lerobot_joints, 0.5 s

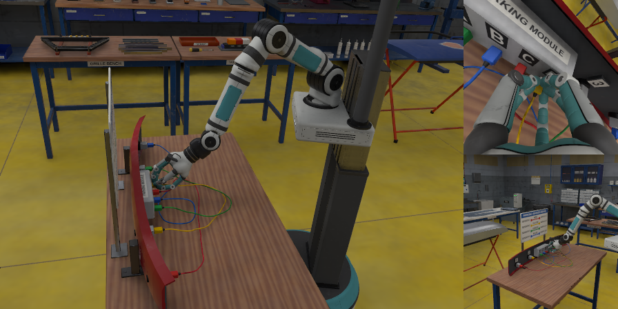R joints -37 52 101 34 -26 87, 656 373 79, 72 24 -65, 12 -97 -21, 13, tips 0 -14 144, 10 -4 143, 7 10 142, -6 18 145, -13 -10 145. Torso joints 786. Base. Camera 346 1569 910, 3 -87 -50, -99 -8 7
{"j1.pos": -37.1, "j2.pos": 52.3, "j3.pos": 101.3, "j4.pos": 34.4, "j5.pos": -25.9, "j6.pos": 87.3, "grip.pos": 9, "thumb_x.pos": 0.0, "thumb_y.pos": -13.8, "thumb_z.pos": 143.9, "index_x.pos": 10.2, "index_y.pos": -3.7, "index_z.pos": 143.0, "middle_x.pos": 6.7, "middle_y.pos": 9.8, "middle_z.pos": 142.5, "ring_x.pos": -5.8, "ring_y.pos": 17.5, "ring_z.pos": 144.7, "little_x.pos": -13.4, "little_y.pos": -9.8, "little_z.pos": 144.7, "t1.pos": 786.2, "forward.pos": 0.0, "left.pos": 0.0, "turn_left.pos": 0.0}

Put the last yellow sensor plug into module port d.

{"j1.pos": -36.9, "j2.pos": 54.2, "j3.pos": 101.4, "j4.pos": 28.9, "j5.pos": -31.7, "j6.pos": 94.0, "grip.pos": 0, "thumb_x.pos": 0.0, "thumb_y.pos": -2.8, "thumb_z.pos": 137.4, "index_x.pos": -3.8, "index_y.pos": 0.9, "index_z.pos": 133.0, "middle_x.pos": -1.3, "middle_y.pos": -2.2, "middle_z.pos": 133.5, "ring_x.pos": 2.2, "ring_y.pos": -2.4, "ring_z.pos": 132.8, "little_x.pos": 4.5, "little_y.pos": 2.2, "little_z.pos": 132.2, "t1.pos": 786.2, "forward.pos": 0.2, "left.pos": 0.0, "turn_left.pos": 0.0}
